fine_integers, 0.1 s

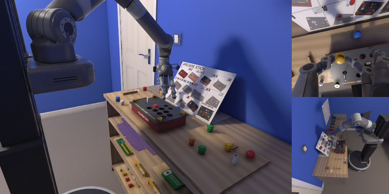R 613 109 129, 0 0 -100, -28 -96 -1, 28, tips 0 -28 176, 30 101 174, 0 23 178, -30 100 175. Base. Camera -5 -688 477, 49 79 -36, 85 -53 1
61349,10857,12915,-31042,4508,-28,2778,0,-2802,17553,3034,10057,17406,0,2307,17799,-3034,9974,17465,0,0,0

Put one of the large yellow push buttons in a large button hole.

57926,6557,12902,-30582,7209,78,1322,0,-1840,17274,3034,9791,17491,0,812,17304,-3034,9912,17500,5,-1,1
